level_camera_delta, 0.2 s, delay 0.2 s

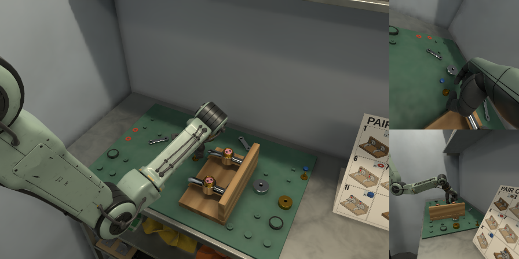R -17 787 782, 0 100 -1, -18 1 98, 11, tips 23 35 129, 23 78 131, 7 52 89, -13 48 80. Base. Camera 841, -2 66 75, 100 3 0

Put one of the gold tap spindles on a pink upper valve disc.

R500505501501500500500t500500500i500500500m500500500r500500500 B500500500
